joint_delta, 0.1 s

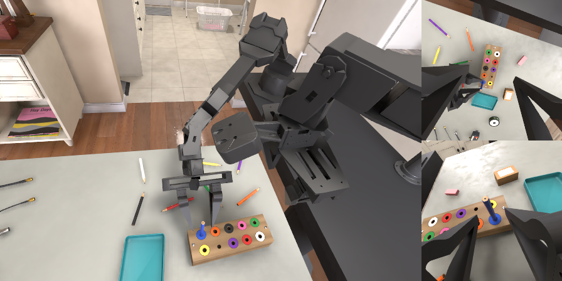R joints 43 52 59 60 44 95, 459 74 867, -2 81 -58, 100 2 0, 39. L joints 52 27 57 3 100 54, 345 89 1032, -7 1 -100, -2 100 1, 66. Camera 516 245 1315, -20 -66 -73, -98 18 10

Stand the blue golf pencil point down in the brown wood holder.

R497485525500504491500
